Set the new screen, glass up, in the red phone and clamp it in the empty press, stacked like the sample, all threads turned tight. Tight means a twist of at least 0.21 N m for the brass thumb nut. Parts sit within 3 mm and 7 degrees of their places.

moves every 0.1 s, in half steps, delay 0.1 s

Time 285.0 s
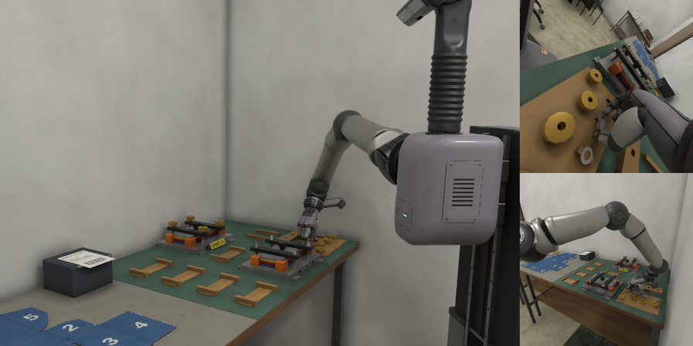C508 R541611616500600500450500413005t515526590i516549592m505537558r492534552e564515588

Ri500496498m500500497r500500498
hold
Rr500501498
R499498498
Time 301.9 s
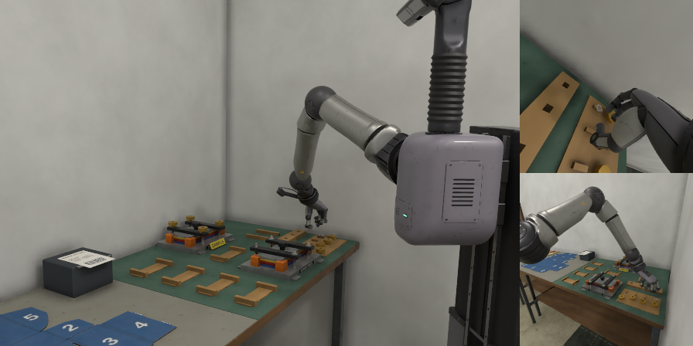C508 R549604633499600500576501566014t514521591i514558591m506536562r492534555e543500571

R523510516
R509502505
hold
hold
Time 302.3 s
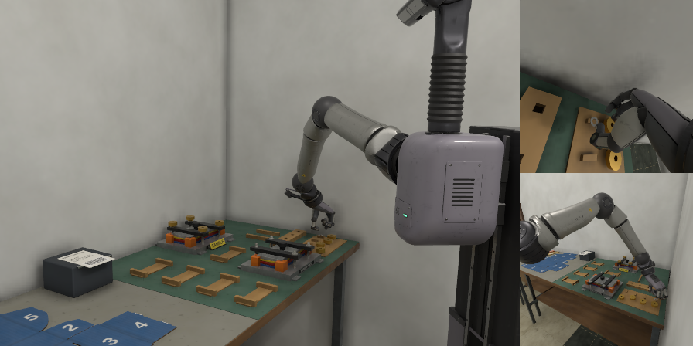C508 R554606638499600500586501550014t514521591i514558591m506536562r492534555e547505577

hold
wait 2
R499498498500484500500
R500500500501464497500
R500502500501438497500
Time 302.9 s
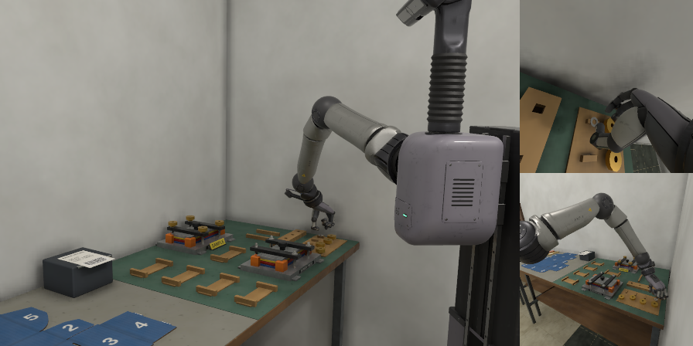C508 R554607638499600500585501552014t514521591i514558591m506536562r492534555e547505577

R500506500502422499500e463496471
R499514498500430500500
R498522496500450500500
R498524496500474500500
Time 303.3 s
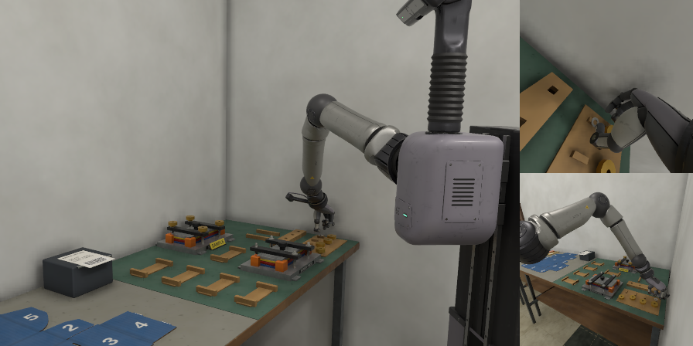C508 R554608638500600501559499581014t514521591i514558591m506536562r492534555e542504573

R499520498
R501512497
hold
R501500497500500500500
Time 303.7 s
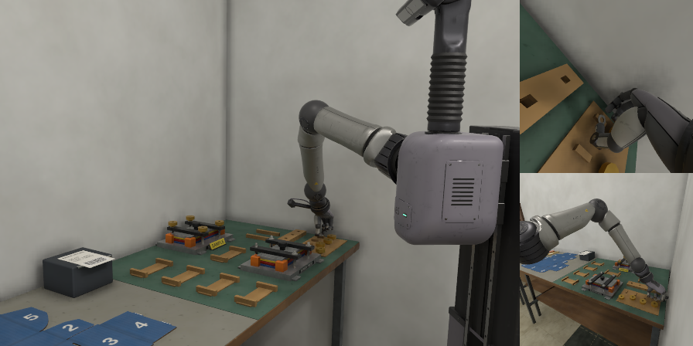C508 R554612638500600500549499587014t514521591i514558591m506536562r492534555e538509571

hold
hold
Rt500504500i500496500
Rt500505500i500495500
hold
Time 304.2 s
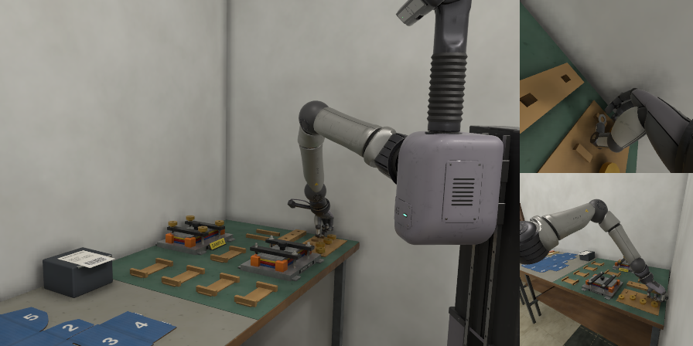C508 R554612638500600500549499587009t514524591i515555592m506536562r492534555e538509572

Rt500503500i500495500
Ri500495500
Rt500502500i501495500
Rt500498499i500499499
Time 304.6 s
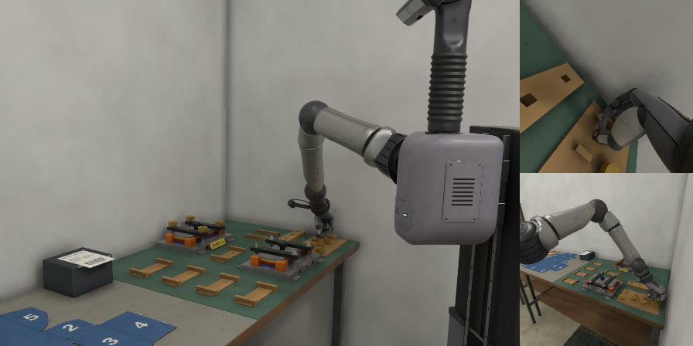C508 R554612638500600500549499587005t514526591i515550592m506536562r492534555e538509572

Rt500501498i500498498m500500499r500500499
Rt501502498i501498498m500500497r500500497
Rt501504499i501496499
Rm500500497
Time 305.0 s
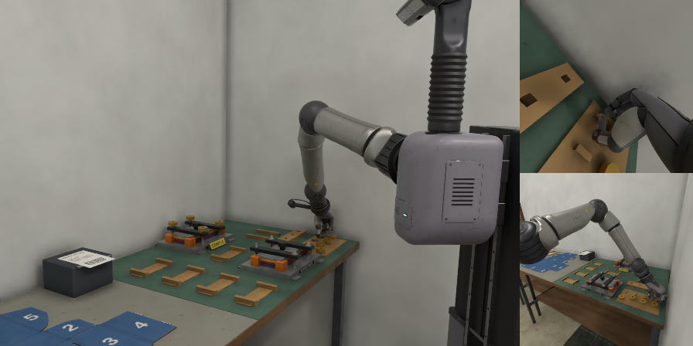C508 R554612638500600500549500587005t515526590i515549591m506537560r492534554e538509572

Rm500500497r500500498
Rr500500498
Rm500500497r500500498
Rr500500498
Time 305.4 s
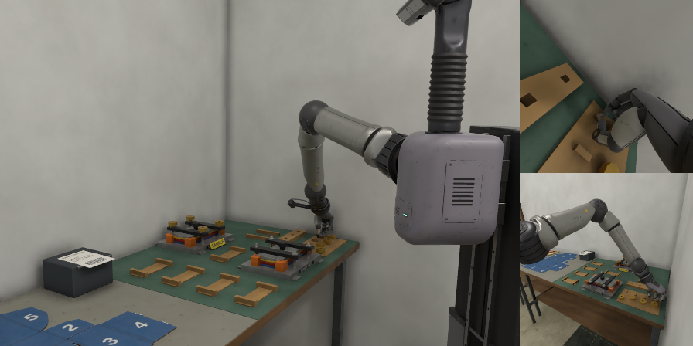C508 R554612638500600500549499587005t515526590i516549591m506537557r492534551e538509572

hold
Rm500501498r500501498
R499498498
hold
R501496497
R501492497
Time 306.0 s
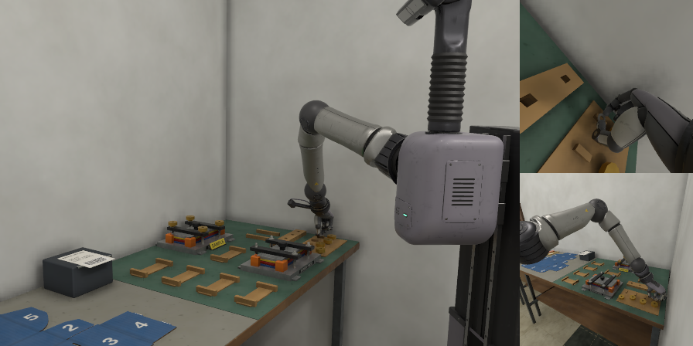C508 R554611638500600500549500587005t515526590i516549592m506538554r492535548e538508572

R501484497t500505498i501495498r500501500
R499474498
R493464490
R480458474
